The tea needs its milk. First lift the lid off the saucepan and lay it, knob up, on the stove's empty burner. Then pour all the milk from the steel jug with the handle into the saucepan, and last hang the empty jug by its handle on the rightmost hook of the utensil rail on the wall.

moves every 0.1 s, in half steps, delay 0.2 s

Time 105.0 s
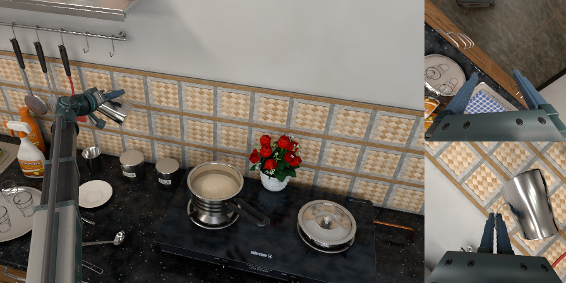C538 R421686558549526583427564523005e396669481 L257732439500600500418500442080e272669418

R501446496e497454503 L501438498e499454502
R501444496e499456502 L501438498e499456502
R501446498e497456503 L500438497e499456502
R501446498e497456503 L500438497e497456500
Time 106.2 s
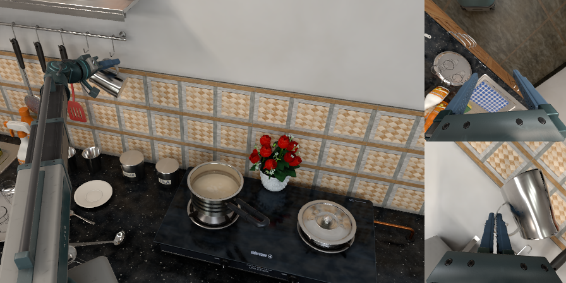C538 R421657558549528583427564522005e396639481 L257702438500600500418500442080e272639418

hold
hold
L500496497
R501494496
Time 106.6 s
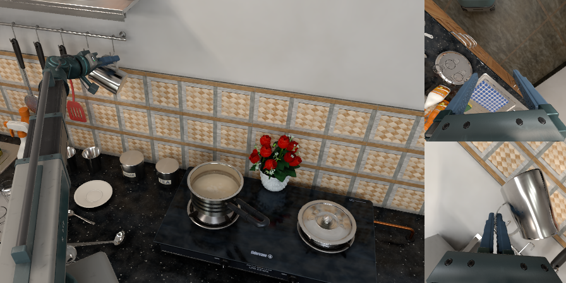C538 R421656558549528583426564522005e396638481 L257701439500600500418500442080e272638418

hold
hold
hold
hold
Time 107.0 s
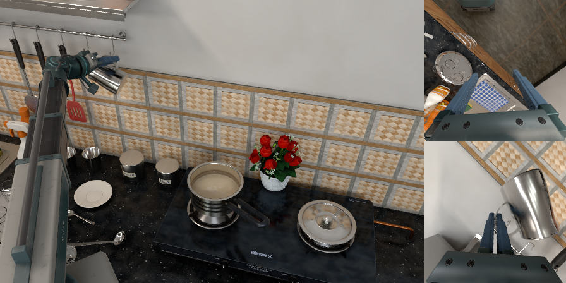C538 R421656558549528583426564522005e396638481 L257701439500600500418500442080e272638418

hold
hold
hold
hold
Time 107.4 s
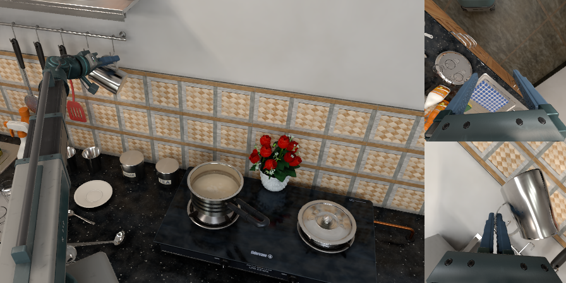C538 R421656558549528583426564522005e396638481 L257701439500600500418500442080e272638418

hold
hold
hold
hold
